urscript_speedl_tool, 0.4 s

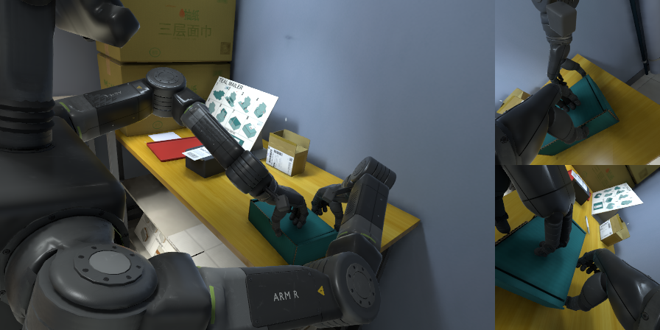R 264 482 697, 12 99 8, -45 -2 89, 64, tips 15 7 125, 21 86 126, 5 86 126, -12 87 121, -27 90 109. L 151 471 637, 14 99 8, -84 16 -51, 45, tips 15 -17 125, 21 -77 125, 4 -76 125, -12 -78 121, -27 -80 109. Base. Camera 549, 4 43 90, 100 -10 0

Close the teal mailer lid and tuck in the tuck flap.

speedl(in_tool([-0.004, 0.001, -0.012, 0.00, 0.02, 0.01]), a=5) # right
rq_move(107) # right
set_thumb([0.000, 0.010, 0.000]) # right
set_index([0.000, -0.007, 0.000]) # right
set_middle([0.000, -0.016, -0.001]) # right
set_ring([0.000, -0.017, 0.000]) # right
set_little([0.000, -0.018, 0.000]) # right
speedl(in_tool([-0.026, -0.015, -0.083, 0.19, -0.04, -0.08]), a=5) # left
rq_move(173) # left
set_thumb([0.000, -0.014, 0.000]) # left
set_index([0.000, 0.023, 0.000]) # left
set_middle([0.000, 0.013, -0.002]) # left
set_ring([0.000, 0.021, 0.000]) # left
set_little([0.000, 0.020, 0.000]) # left
set_base([0.000, 0.000, 0.000])
